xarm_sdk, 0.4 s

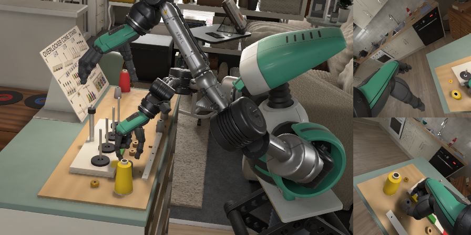R 520 -42 938, -2 14 -99, 99 15 0, 20, tips 15 22 125, 15 72 125, 6 44 74, -10 40 66, -22 39 60. L 584 121 1251, 0 0 -100, -100 0 0, 96, tips 15 12 123, 21 -106 124, 4 -106 125, -13 -107 122, -28 -104 102. Base. Camera 602 1126 1627, -17 -89 -43, -99 15 8
right.set_servo_cartesian([519.6, -42.0, 937.6, -180.0, -8.3, 98.9])
right.set_gripper_position(181)
right.move_thumb(15.1, 22.1, 124.5)
right.move_index(15.0, 71.6, 125.5)
right.move_middle(6.2, 43.6, 74.3)
right.move_ring(-9.9, 40.3, 66.0)
right.move_little(-21.5, 39.1, 59.5)
left.set_servo_cartesian([583.8, 120.7, 1251.2, -179.9, -0.1, -89.9])
left.set_gripper_position(850)
left.move_thumb(15.1, 12.0, 123.1)
left.move_index(21.1, -105.7, 124.2)
left.move_middle(4.0, -106.2, 125.3)
left.move_ring(-12.5, -106.9, 121.5)
left.move_little(-28.1, -104.4, 102.2)
base.move(0.0, 0.0, 0.0)

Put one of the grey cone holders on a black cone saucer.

right.set_servo_cartesian([519.4, -42.5, 914.3, -179.9, -8.3, 98.8])
right.move_thumb(15.2, 22.2, 124.5)
right.move_index(14.7, 71.8, 125.5)
right.move_middle(6.3, 43.7, 74.8)
right.move_ring(-10.0, 39.9, 65.4)
right.move_little(-21.4, 39.1, 59.5)
left.set_servo_cartesian([584.0, 120.8, 1250.9, -179.9, -0.1, -89.9])
base.move(-0.1, 0.0, 0.0)
